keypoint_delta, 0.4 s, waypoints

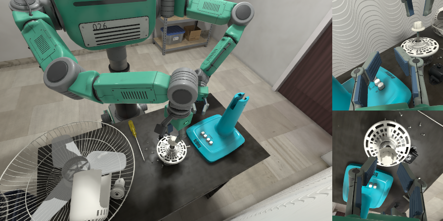R 58 469 303, 0 100 0, -60 0 80, 36. L 172 496 442, -14 5 -99, -99 0 14, 25. Base. Camera 649, 5 75 66, 100 -6 0

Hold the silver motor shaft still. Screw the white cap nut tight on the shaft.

R499500499523501537481501467 L403528488558492488558492509 B500500500
